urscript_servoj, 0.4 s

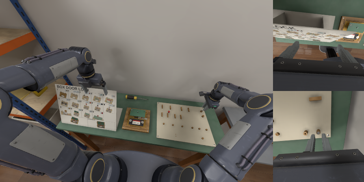R joints 28 48 7 67 -27 60 -101, 548 -444 923, 0 0 -100, 100 -1 0, 19. L joints 1 6 0 97 -21 77 3, 404 298 1152, 0 0 -100, 0 -100 0, 110. Torso joints 577. Base. Camera 51 10 1590, 66 10 -74, 14 -99 0
servoj([0.4888, 0.8293, 0.1150, 1.1643, -0.4643, 1.0519, -1.7692]) # right
rq_move(212) # right
servoj([0.0195, 0.1115, 0.0003, 1.6850, -0.3579, 1.3521, 0.0603]) # left
rq_move(0) # left
set_torso([0.577])
set_base([0.000, 0.000, 0.0000])

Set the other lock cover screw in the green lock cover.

servoj([0.4917, 0.8431, 0.1110, 1.1652, -0.4695, 1.0320, -1.7661]) # right
set_base([0.000, 0.000, 0.0001])
